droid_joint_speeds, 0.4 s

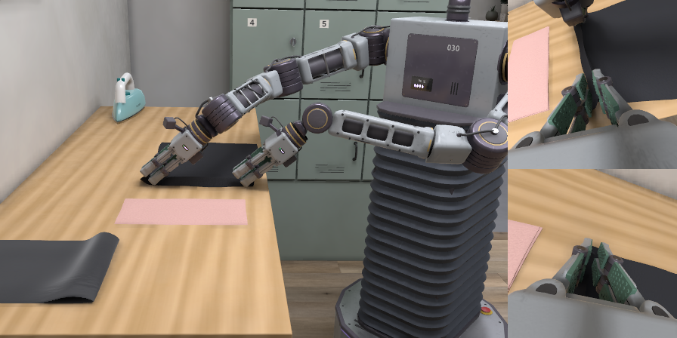R joints 74 23 -73 48 25 -73 -102, 868 -364 912, 52 -54 -66, -73 -69 -1, 13. L joints 60 4 -64 72 -136 51 13, 712 -195 912, 51 -56 -65, -74 -68 0, 13. Torso joints 303. Camera 1660 709 1379, -70 -64 -33, -68 73 2

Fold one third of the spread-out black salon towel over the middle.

[-0.01, 0.04, 0.01, 0.06, 0.01, -0.02, -0.01, 0.95, -0.01, 0.00, 0.00, 0.02, -0.02, 0.02, 0.04, 0.95, 0.000]
